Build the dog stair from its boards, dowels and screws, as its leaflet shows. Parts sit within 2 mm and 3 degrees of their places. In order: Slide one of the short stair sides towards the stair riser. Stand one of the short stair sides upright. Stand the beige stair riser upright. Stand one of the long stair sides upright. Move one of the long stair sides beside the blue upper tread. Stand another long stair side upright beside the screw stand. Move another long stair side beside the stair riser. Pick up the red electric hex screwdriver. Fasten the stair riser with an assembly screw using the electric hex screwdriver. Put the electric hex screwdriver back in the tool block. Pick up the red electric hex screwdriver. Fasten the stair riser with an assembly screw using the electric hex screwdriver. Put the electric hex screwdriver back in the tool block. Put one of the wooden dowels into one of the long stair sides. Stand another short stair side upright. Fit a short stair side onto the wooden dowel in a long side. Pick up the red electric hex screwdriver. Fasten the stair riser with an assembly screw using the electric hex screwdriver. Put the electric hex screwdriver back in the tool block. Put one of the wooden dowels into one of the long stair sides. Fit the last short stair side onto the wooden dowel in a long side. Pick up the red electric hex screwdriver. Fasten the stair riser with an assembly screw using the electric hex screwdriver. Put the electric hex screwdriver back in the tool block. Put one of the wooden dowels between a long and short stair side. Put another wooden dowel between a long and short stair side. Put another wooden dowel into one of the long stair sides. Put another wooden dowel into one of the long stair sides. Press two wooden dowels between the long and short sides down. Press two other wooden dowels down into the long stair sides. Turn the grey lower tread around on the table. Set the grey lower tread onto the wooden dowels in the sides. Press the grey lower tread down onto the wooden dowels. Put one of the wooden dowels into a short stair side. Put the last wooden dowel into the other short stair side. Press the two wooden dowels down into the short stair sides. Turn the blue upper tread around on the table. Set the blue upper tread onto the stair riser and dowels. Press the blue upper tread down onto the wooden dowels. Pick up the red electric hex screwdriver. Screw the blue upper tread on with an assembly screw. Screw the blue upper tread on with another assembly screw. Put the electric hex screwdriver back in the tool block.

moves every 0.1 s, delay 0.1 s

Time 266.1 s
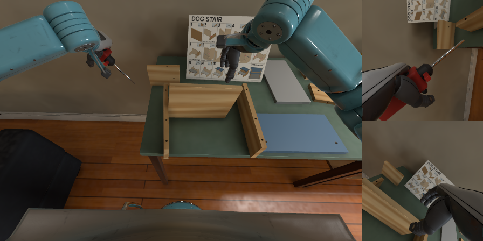C556 R541572346496600501501499600058t515510624i521583625m504583625e602557294 L433570360434571524466500406000t520476625i520460607m506469587e395543288

R525483493499500497500 L495468510509510513500
R525483493499500498500e520483491 L495468509509509514500
R524484493e521480490 L495468509509509514500
R523485494e518484490 L495468509510510513500
R521486494 L494469511509510513500
